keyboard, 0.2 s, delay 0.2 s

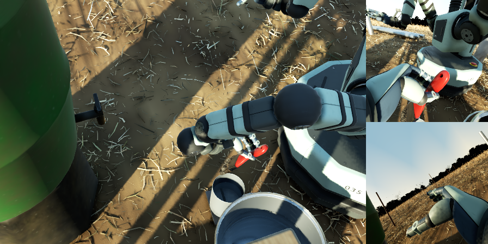R 167 728 1046, -90 -4 -44, -42 -26 87, 81, tips 13 -10 103, 18 89 104, 3 90 105, -11 90 102. L 207 882 554, 76 57 -30, -36 -1 -93, 21, tips 12 -17 105, 20 -51 106, 4 -51 106, -9 -48 102. Camera 1194, 1 81 59, 100 -2 0

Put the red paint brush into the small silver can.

L> d2 f1 s9 e1 l1 x15 thumb 2 0 0 index 0 2 -2
